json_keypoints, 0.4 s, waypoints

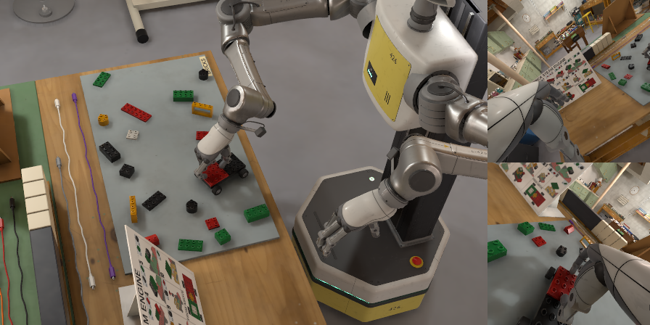R 627 55 52, 1 0 -100, 93 36 1, 28, tips 15 20 122, 17 80 123, 7 48 68, -12 47 60. L 453 514 322, 0 0 -100, -100 0 0, 104, tips 9 10 133, 25 -112 135, 6 -113 135, -11 -113 131. Base. Camera 952 1218 1518, -22 -61 -76, -96 29 4
{"right": {"points": [626.3, 54.2, 172.1, 604.7, 45.8, 51.9, 649.7, 63.4, 52.3], "thumb": [14.6, 19.8, 122.1], "index": [16.7, 80.4, 122.9], "middle": [6.6, 48.3, 68.0], "ring": [-11.5, 47.0, 60.0]}, "left": {"points": [453.4, 513.5, 441.6, 391.2, 513.8, 321.8, 514.9, 513.4, 321.5], "thumb": [8.8, 10.0, 133.1], "index": [24.9, -112.4, 134.9], "middle": [6.5, -112.6, 135.3], "ring": [-11.4, -113.3, 131.3]}, "base": [0.0, 0.0, 0.000]}

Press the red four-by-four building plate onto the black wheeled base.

{"right": {"points": [625.9, 54.2, 154.2, 611.0, 48.3, 34.0, 642.5, 60.7, 34.3], "thumb": [15.4, 27.5, 120.8], "index": [17.7, 72.1, 121.2], "middle": [6.6, 48.3, 67.9], "ring": [-11.5, 47.1, 60.0]}, "left": {"points": [453.2, 513.4, 441.4, 390.9, 513.7, 321.7, 514.6, 513.3, 321.2]}, "base": [0.0, -0.1, 0.000]}
